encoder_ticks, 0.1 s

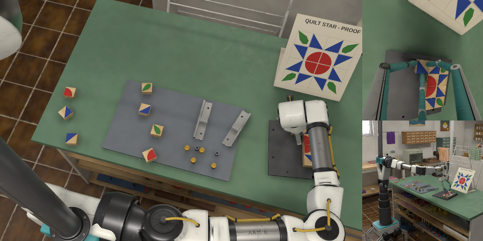R joints 73 79 -76 91 -115 70 -63, 566 -561 37, 31 -28 -91, -23 -95 21, 32, tips 0 -24 199, 15 9 198, -22 11 199. Torso joints 326. Base. Camera -72 -283 1333, 39 10 -91, 25 -97 0
2884,2948,1179,3081,743,2847,1332,32,0,-24,199,15,9,198,-22,11,199,326,0,0,2048

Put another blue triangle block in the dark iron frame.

2884,2947,1180,3078,742,2845,1332,31,0,-22,199,18,10,199,-19,13,199,326,0,0,2048
